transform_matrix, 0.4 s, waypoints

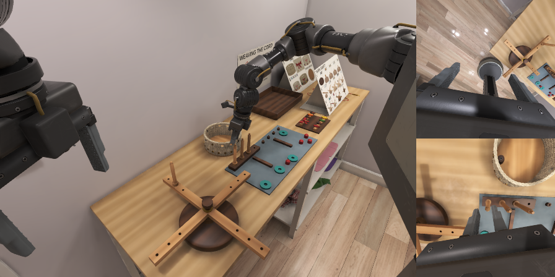R 507 -438 976, 21 -4 -98, -20 -98 0, 27. L 587 235 1352, 0 0 -100, 0 -100 0, 110. Camera 367 357 1552, 25 -78 -58, -96 -28 -5
right matrix: 0.959 -0.197 0.205 0.507 -0.193 -0.980 -0.039 -0.438 0.209 -0.003 -0.978 0.976; gripper: 0.027
left matrix: 1.000 0.000 0.000 0.587 0.000 -1.000 0.000 0.235 0.000 0.000 -1.000 1.352; gripper: 0.110

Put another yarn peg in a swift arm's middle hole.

right matrix: 0.959 -0.197 0.204 0.506 -0.193 -0.980 -0.039 -0.440 0.208 -0.001 -0.978 0.920
left matrix: 1.000 0.000 -0.001 0.588 0.000 -1.000 0.000 0.236 -0.001 0.000 -1.000 1.352
